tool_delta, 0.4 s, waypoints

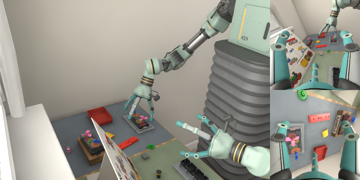R 10 614 912, -31 89 -33, -93 -35 -7, 142, tips 0 -82 147, 71 41 147, -71 41 147. L 187 491 628, -75 7 66, 63 -23 74, 142, tips 0 82 147, 71 -41 147, -71 -41 147. Base. Camera 723, 0 47 88, 100 -1 0

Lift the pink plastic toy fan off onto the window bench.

R481475468536489435500t500500500i500500500m500500500 L500500500500500500500 B500500500
